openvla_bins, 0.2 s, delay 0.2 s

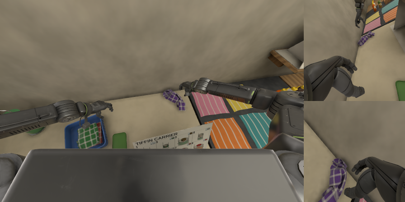R 223 -65 725, 0 50 86, -35 -81 47, 45, tips 12 10 105, 20 68 106, 5 68 105, -8 34 56, -17 33 50. L -257 70 577, 0 50 87, -64 66 -38, 45, tips 12 -10 105, 20 -68 106, 5 -68 105, -8 -34 55, -18 -32 50. Base. Head 0 60. Camera 1576, 0 -50 -87

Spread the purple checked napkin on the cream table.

122 133 152 130 128 128 143 128 128 128 128 128 128 128 128 128 128 128 128 128 128 128 128 128 128 128 128 128 144 128 128 128 128 128 128 128 128 128 128 128 128 128 128 128 128 128 128 128 128
